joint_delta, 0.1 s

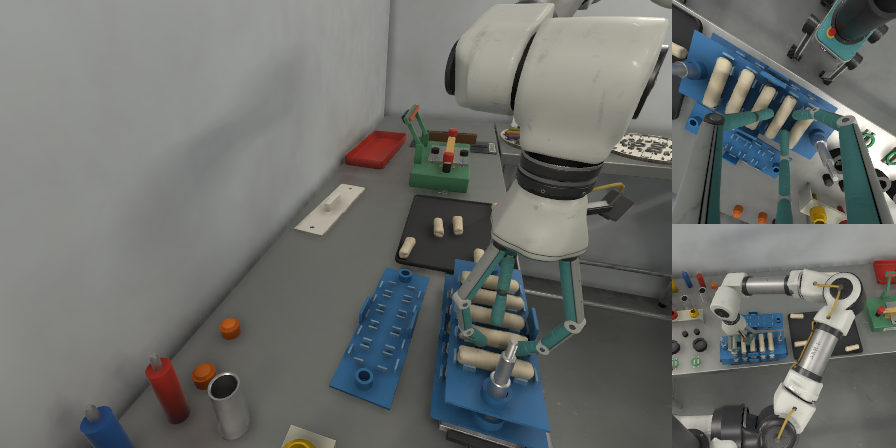R joints 126 33 -120 116 -74 72 159, 427 -74 83, 0 -5 -100, -8 100 -5, 32, tips 0 -25 199, 18 11 199, -18 11 198. Torso joints 259. Base. Camera 488 263 414, 35 -78 -52, -92 -40 -2

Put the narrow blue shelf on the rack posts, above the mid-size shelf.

R516510510480521527471532t500483500i517509500m484509501 B500500500
